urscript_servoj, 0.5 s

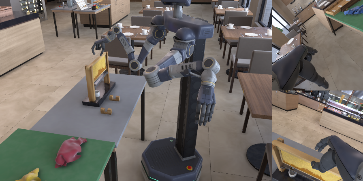R joints 9 38 26 109 7 -98 1, 525 -361 360, 31 24 -92, 86 -47 17, 38, tips 15 20 124, 23 73 126, 7 73 126, -10 40 66, -21 39 59. L joints 37 76 72 100 -35 -98 -61, 216 659 361, 14 3 -99, -49 -86 -10, 96, tips 15 12 123, 21 -106 124, 4 -106 125, -13 -107 122, -28 -104 102. Torso joints 668. Base. Camera 732 1456 963, -24 -85 -46, -96 28 -1
servoj([0.1649, 0.6665, 0.4508, 1.8984, 0.1253, -1.7114, 0.0200]) # right
rq_move(154) # right
set_thumb([0.015, 0.020, 0.124]) # right
set_index([0.023, 0.073, 0.126]) # right
set_middle([0.007, 0.073, 0.126]) # right
set_ring([-0.010, 0.040, 0.066]) # right
set_little([-0.021, 0.039, 0.059]) # right
servoj([0.6501, 1.3189, 1.2586, 1.7528, -0.6153, -1.7082, -1.0571]) # left
rq_move(0) # left
set_thumb([0.015, 0.012, 0.123]) # left
set_index([0.021, -0.106, 0.124]) # left
set_middle([0.004, -0.106, 0.125]) # left
set_ring([-0.013, -0.107, 0.122]) # left
set_little([-0.028, -0.104, 0.102]) # left
set_torso([0.668])
set_base([0.000, 0.000, 0.0000])

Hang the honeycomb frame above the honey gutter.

servoj([0.2175, 0.4831, 0.6236, 2.1738, 0.4520, -1.6658, -0.0373]) # right
rq_move(153) # right
set_index([0.023, 0.074, 0.126]) # right
set_base([0.000, 0.000, -0.0004])
